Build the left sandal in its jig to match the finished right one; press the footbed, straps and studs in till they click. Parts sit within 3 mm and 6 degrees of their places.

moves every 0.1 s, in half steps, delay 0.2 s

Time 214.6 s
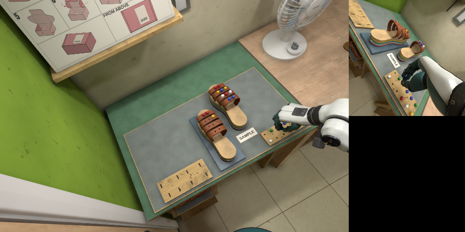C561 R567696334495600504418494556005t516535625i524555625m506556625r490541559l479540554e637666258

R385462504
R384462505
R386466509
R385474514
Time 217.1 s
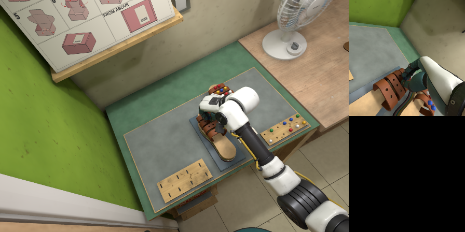C561 R506693347495600503418494556005t516535625i523555625m506556625r490542559l478540554e562667264

R501502497r500501499
R502500499
hold
hold
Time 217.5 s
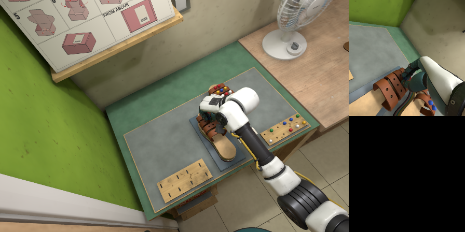C561 R506694347495600504418494556005t516535625i523555625m506556625r490542558l478541553e562667264

R498496497
R495498496
R497498495
R500498493
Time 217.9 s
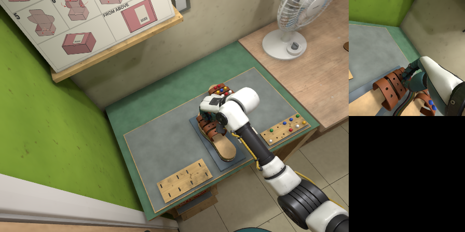C561 R506694347495600504418494556005t516535625i523555625m506556625r490543558l478541553e562667264

R503498493
R504498495t499506498i500498500
R503496498t499505498m500496498r500499500
R502498499r500499501l501500501
